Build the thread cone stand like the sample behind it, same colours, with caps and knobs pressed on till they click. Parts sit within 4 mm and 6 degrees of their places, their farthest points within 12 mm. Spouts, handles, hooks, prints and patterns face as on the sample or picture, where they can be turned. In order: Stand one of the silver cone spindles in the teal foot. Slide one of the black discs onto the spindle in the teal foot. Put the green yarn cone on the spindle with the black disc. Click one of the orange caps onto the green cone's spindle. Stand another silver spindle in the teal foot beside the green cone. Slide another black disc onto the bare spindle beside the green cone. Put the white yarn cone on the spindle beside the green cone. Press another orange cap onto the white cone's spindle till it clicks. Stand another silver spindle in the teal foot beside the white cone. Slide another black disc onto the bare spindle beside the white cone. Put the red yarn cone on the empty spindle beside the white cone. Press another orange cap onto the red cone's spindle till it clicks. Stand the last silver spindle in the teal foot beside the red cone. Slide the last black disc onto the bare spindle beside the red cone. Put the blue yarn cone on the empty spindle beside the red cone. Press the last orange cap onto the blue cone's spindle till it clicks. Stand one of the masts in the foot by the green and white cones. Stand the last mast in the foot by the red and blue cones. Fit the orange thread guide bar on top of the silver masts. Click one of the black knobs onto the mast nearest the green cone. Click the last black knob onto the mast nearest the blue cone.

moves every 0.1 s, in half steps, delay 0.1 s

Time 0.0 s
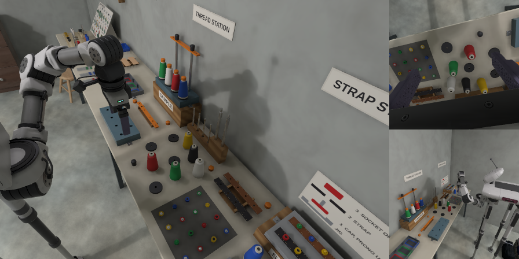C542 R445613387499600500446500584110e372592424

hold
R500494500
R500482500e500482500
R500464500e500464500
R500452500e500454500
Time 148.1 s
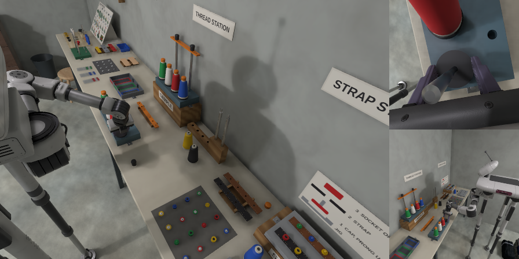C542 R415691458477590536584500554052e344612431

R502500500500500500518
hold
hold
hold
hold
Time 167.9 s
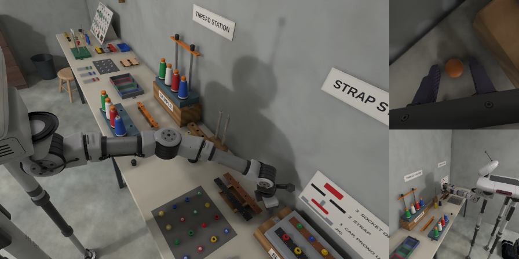C542 R591701371534594505514500401036e483633386

R499502504500500500471
hold
hold
hold
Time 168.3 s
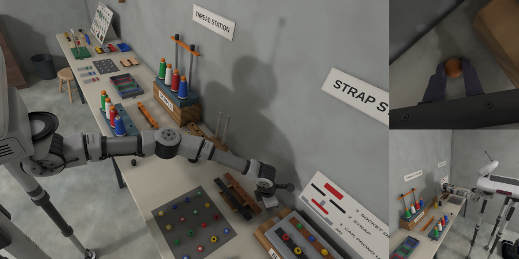C542 R590701372534594505514500401025e483633387

R496480503500498500500
R489458506500494500500
R467440518500488500500
R440438531500480500500
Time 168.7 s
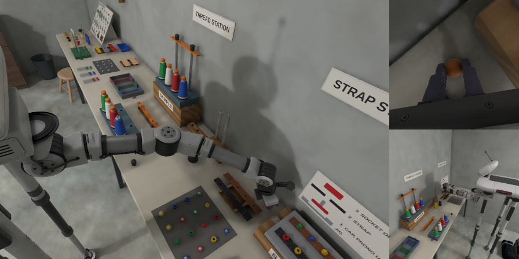C542 R589697372534594506516500401025e482631389

R422442542500474500500
R411450546498472500500
R405456547498470500500e441466590
R403458550498468500500e439468580
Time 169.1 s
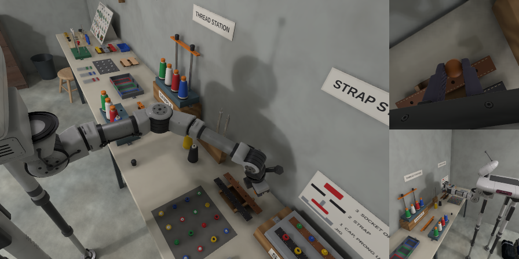C542 R572685381533594512535500406025e469619414

R403460550500468502500e435462570
R403464550500466502500e434458562
R401468550500464502500
R402470552498464502500
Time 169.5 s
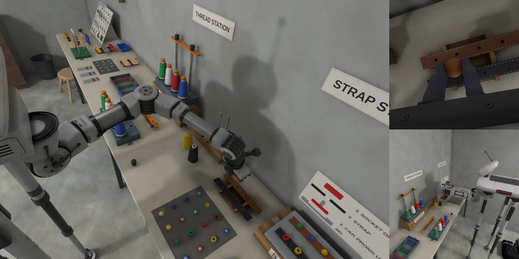C542 R551677391529594519556500417025e456611427

R400470552498464500500
R399472550500462500500
R399472550500462502500
R399474550500462502500
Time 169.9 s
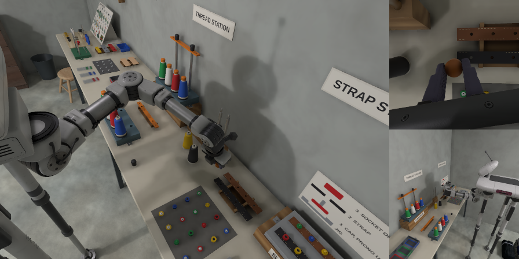C542 R532672400524594525573499432025e444606435

R399476550498462500500
R398478553500460500500
R398478553500460502500
R399478550500462502500
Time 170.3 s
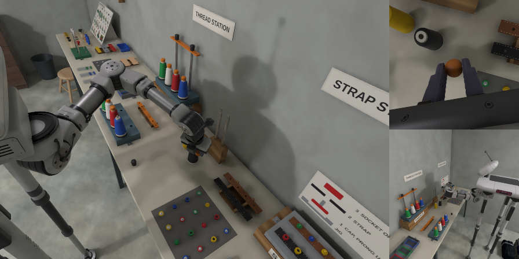C542 R508667412515594531591500458025e422599443

R399480550498462500500
R397480551498460500500
R395482551500460502500
R397482551500462502500
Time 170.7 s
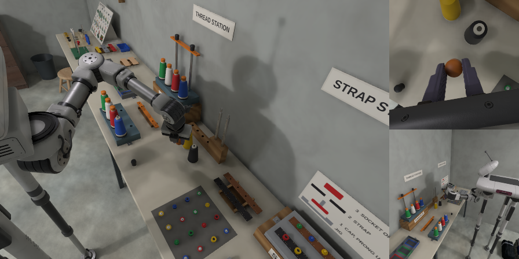C542 R489663421507594533598499481025e407596445

R397484549500464500500
R397484551500464500500
R397486549500464502500
R397486549500466502500
